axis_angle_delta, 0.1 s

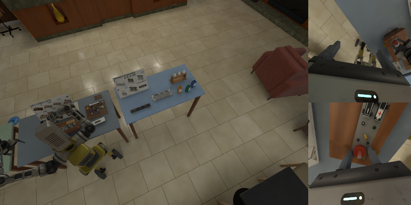R 441 23 104, 0 0 -100, -100 -3 0, 45. L 400 300 335, 0 0 -100, 20 -98 0, 110. Base. Camera -739 -262 1642, 30 -38 -87, -79 -61 -1

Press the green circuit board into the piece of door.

right position: 0.0 0.0 3.2; rotation: 0.70 -0.50 -0.51 0.1
left position: 0.0 0.0 0.0
base: 0.0 0.0 0.0
